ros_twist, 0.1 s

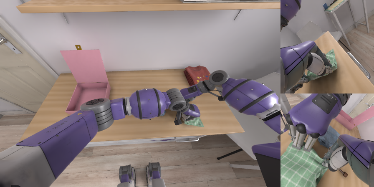R 414 -286 802, 0 0 -100, 8 100 0, 0, tips 17 37 123, 22 48 125, 4 44 124, -13 47 122. L 316 -276 802, 0 -8 -100, 6 100 -8, 0, tips 15 -36 125, 21 -48 125, 4 -47 126, -13 -47 122. Base. Head -5 55. Camera 156 -6 1308, 57 -5 -82, -9 -100 0

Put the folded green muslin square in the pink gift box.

right_twist: {linear: {x: 0.000, y: -0.011, z: 0.039}, angular: {x: 0.00, y: 0.00, z: 0.00}}
right_gripper: {position: 0.000}
right_thumb: {thumb_x: 0.000, thumb_y: 0.000, thumb_z: 0.000}
right_index: {index_x: 0.000, index_y: 0.000, index_z: 0.000}
right_middle: {middle_x: 0.000, middle_y: 0.000, middle_z: 0.000}
right_ring: {ring_x: 0.000, ring_y: 0.000, ring_z: 0.000}
left_twist: {linear: {x: 0.001, y: -0.010, z: 0.037}, angular: {x: 0.00, y: 0.00, z: 0.00}}
left_gripper: {position: 0.000}
left_thumb: {thumb_x: 0.000, thumb_y: 0.000, thumb_z: 0.000}
left_index: {index_x: 0.000, index_y: 0.000, index_z: 0.000}
left_middle: {middle_x: 0.000, middle_y: 0.000, middle_z: 0.000}
left_ring: {ring_x: 0.000, ring_y: 0.000, ring_z: 0.000}
cmd_vel: {linear: {x: 0.000, y: 0.000}, angular: {z: 0.00}}
head: {pan: 0.00, tilt: 0.00}
